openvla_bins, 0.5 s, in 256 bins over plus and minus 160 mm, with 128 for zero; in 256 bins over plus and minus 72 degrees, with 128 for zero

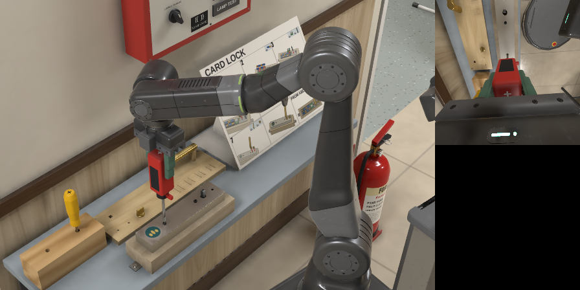R -125 50 1454, -1 78 62, 75 42 -51, 42. Base. Camera 1204, 1 -78 -63

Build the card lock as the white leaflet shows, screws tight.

56 148 90 128 128 129 74 128 128 128
